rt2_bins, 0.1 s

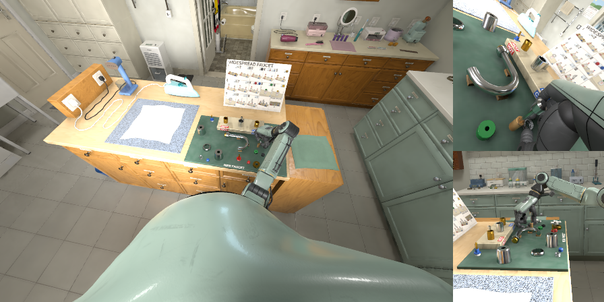R 612 -321 13, 0 0 -100, 96 28 0, 10, tips 22 35 128, 23 77 131, 8 52 89, -14 48 79. Camera 100 -13 762, 55 -10 -83, -18 -98 0

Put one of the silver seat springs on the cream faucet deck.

0 128 128 128 128 128 128 240 128 128 128 127 127 128 128 128 128 128 128 128
